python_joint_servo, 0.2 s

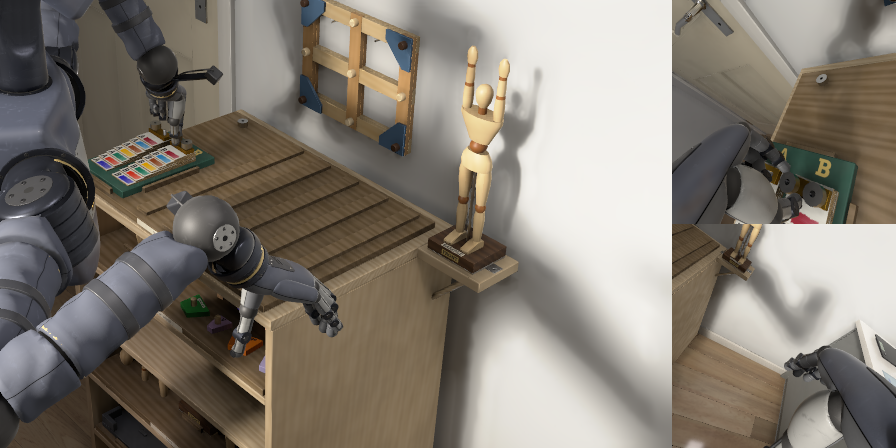R joints 107 108 -83 137 -83 74 -169, 342 -360 256, 0 0 -100, 94 34 0, 96, tips 15 -12 123, 21 106 124, 4 106 125, -13 107 122, -28 104 102. L joints -12 127 -39 130 45 -51 144, 307 544 78, 0 0 -100, -22 -97 0, 14, tips 15 -26 124, 16 -67 126, 7 -43 71, -10 -40 64, -22 -39 57. Torso joints 643. Base. Camera 126 -1453 1109, 21 82 -53, 97 -23 4
right.servo_j([1.872, 1.882, -1.440, 2.398, -1.448, 1.284, -2.941])
right.gripper.move(0.096)
right.move_thumb(0.015, -0.012, 0.123)
right.move_index(0.021, 0.106, 0.124)
right.move_middle(0.004, 0.106, 0.125)
right.move_ring(-0.013, 0.107, 0.122)
right.move_little(-0.028, 0.104, 0.102)
left.servo_j([-0.211, 2.215, -0.676, 2.262, 0.794, -0.891, 2.507])
left.gripper.move(0.014)
left.move_thumb(0.015, -0.026, 0.124)
left.move_index(0.016, -0.067, 0.126)
left.move_middle(0.007, -0.043, 0.071)
left.move_ring(-0.010, -0.040, 0.064)
left.move_little(-0.022, -0.039, 0.057)
torso.move(0.643)
base.move(0.000, 0.000, 0.000)

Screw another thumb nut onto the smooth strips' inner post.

right.servo_j([1.871, 1.881, -1.441, 2.396, -1.448, 1.283, -2.942])
left.servo_j([-0.213, 2.216, -0.671, 2.259, 0.800, -0.891, 2.499])
left.move_thumb(0.015, -0.027, 0.124)
left.move_middle(0.006, -0.043, 0.073)
left.move_ring(-0.010, -0.040, 0.065)
left.move_little(-0.022, -0.040, 0.059)
